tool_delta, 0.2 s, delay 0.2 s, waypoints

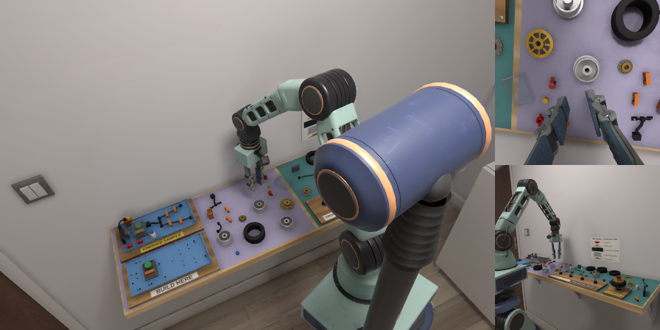R -73 915 847, 0 100 -1, -68 -1 -74, 29. Base. Camera 1005, -8 70 71, 99 11 0

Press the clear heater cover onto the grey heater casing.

R514405515500500496500 B500500500
